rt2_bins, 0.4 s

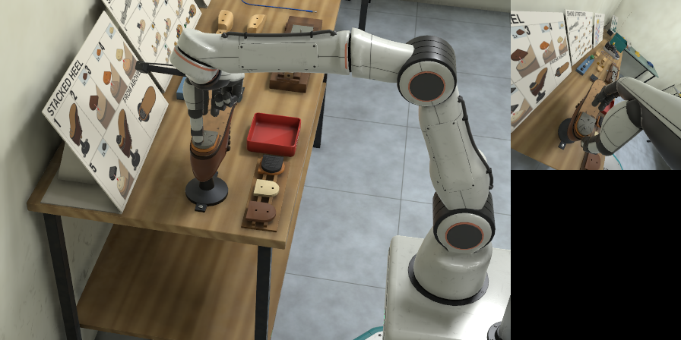R 617 -124 218, 1 0 -100, -2 -100 0, 80, tips 21 16 177, 34 117 178, 9 117 178, -14 57 94, -30 55 84. Camera 302 1293 1329, 11 -75 -65, -99 -16 2

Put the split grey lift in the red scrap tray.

0 128 128 117 128 128 128 125 128 132 128 128 124 128 128 124 128 128 128 128 128 128 128
